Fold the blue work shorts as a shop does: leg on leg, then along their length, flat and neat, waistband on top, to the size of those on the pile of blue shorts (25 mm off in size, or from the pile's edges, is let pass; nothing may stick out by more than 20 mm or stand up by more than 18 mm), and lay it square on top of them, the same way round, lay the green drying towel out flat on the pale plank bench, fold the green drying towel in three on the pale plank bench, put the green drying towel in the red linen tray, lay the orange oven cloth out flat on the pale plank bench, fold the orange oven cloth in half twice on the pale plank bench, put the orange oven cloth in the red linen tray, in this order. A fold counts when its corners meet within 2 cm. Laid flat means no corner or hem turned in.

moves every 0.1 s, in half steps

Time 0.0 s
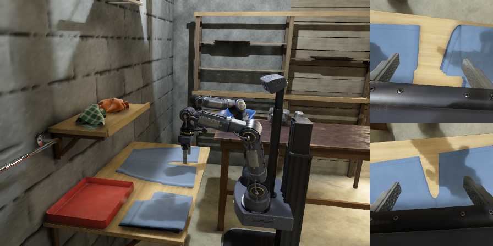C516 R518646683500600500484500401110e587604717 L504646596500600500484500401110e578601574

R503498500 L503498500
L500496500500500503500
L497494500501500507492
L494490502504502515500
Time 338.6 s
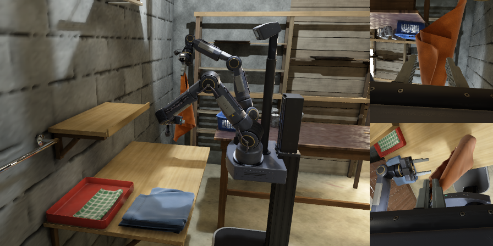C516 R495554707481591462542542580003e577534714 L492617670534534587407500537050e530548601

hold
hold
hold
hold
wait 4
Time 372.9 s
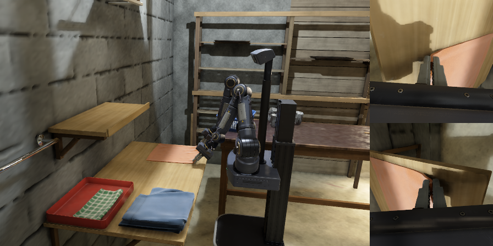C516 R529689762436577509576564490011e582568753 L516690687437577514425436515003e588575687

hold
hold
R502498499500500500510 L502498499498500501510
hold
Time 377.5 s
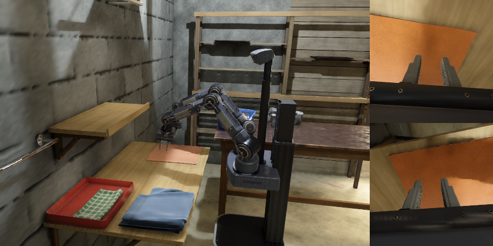C516 R474676764481597485594513469032e552585748 L464676703488597520401487502034e539587668

R428522499483506491500 L431520522514494486500
R435522498484506492500 L437522520513494487500
R442520498487506493500 L446522515511494488500
R456516499491504495500 L460516511508494491500
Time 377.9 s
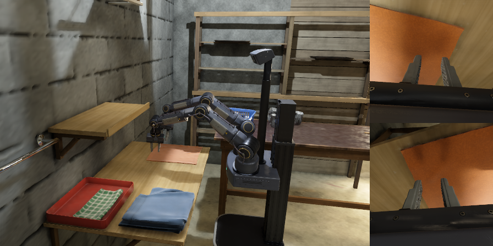C516 R460681764487596475593503464032e539602753 L451681707496596528400497498034e526603668

R470512498492502496500 L472512510505496493500
R487504500 L487504506
R497500500
L502498499501500502500
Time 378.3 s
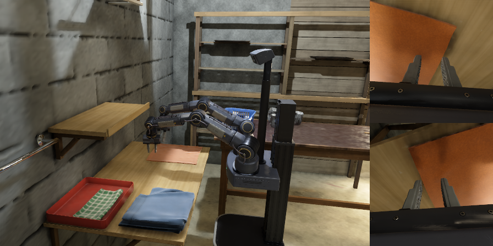C516 R456683764489595471593500463032e536609756 L447683709499595530400500496034e521611669

hold
hold
R502506499 L500506497
R501514502 L499512496
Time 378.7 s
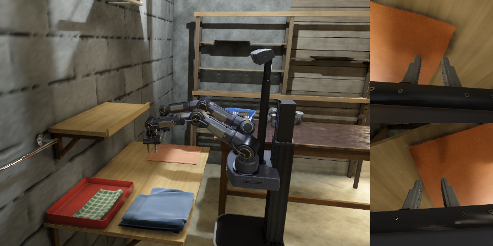C516 R456683764489595471593500463032e536609756 L447683709498595531400500496034e521611668

R498522504 L496522495
R497528505 L495526497
R497532505 L493532495
R498530507 L493530495
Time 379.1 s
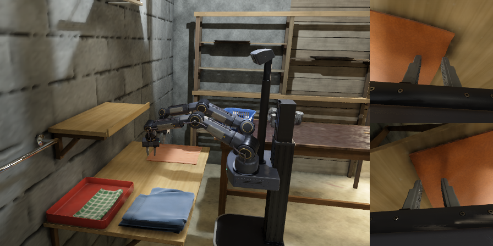C516 R455688765489595471593500463032e534613757 L445688708499595531400500496034e520614668

R499524506 L496524495
R500518503 L498516497
L500508497
hold
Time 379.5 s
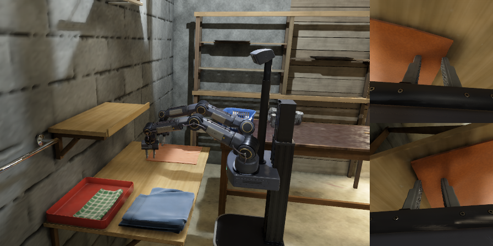C516 R455692766488595471593500463032e533615758 L444692707498595531400500496034e518617668

hold
R503504500500500500497 L502504499500500500494
hold
hold
hold
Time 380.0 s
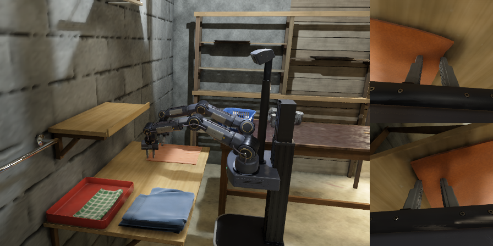C516 R455692766488595471593500463029e533615758 L444692707499595531400500496028e518617668

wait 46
R503502500502500499494 L503504498500500500495
hold
R506502498500500500490 L506504498500500500490
L507504499
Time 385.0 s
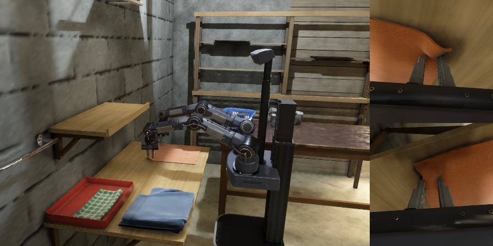C516 R455692766489595471593500463020e533615758 L444692707499595532400500496019e518617668

R508502497500500500494 L509504498500500500495
R509502498 L509504498
R509502498502500499496 L509504498499500498495
R509504498 L509504498
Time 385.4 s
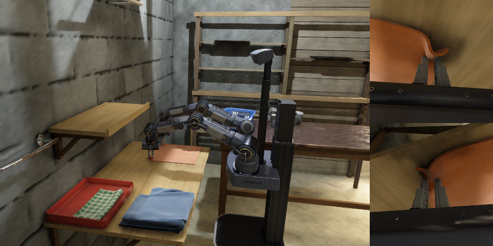C516 R456692766488595471593500463010e534614757 L445692707499595532400500496010e519615668

R509504498500500500497 L509504498497500500497
R509502498 L509504498
R509502498 L509504498500500500500
R508504497 L509504498
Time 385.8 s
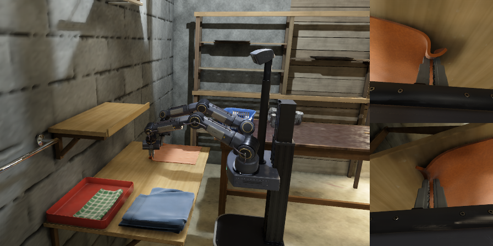C516 R457692765488595471593500463006e534612757 L446692708498595531400500496005e520614668

R509504495 L510504500
R509502495 L510506500
L509506498
R506504498502500499495
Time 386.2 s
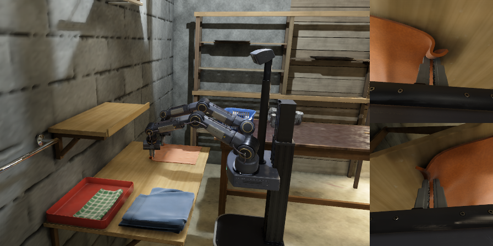C516 R457692765488595471593500463006e535611757 L447692708498595532400500496005e520613668

L506504498
hold
hold
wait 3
R509498498 L509500498
